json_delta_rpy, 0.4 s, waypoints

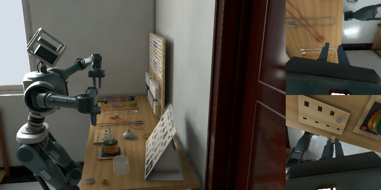R 322 -100 128, 0 0 -100, 51 -86 0, 11. L 340 231 281, 0 0 -100, -97 26 0, 27. Base. Camera 440 -1783 805, 11 95 -29, 99 -12 -1

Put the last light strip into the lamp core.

{"right": {"position": {"x": 21.0, "y": -98.0, "z": 42.2}, "rotation": {"roll": -0.2, "pitch": 0.2, "yaw": 25.1}, "grip": 0.06}, "left": {"position": {"x": 0.0, "y": 0.1, "z": 0.2}}, "base": {"forward": -0.2, "left": 0.1, "turn_left": 0.0}}
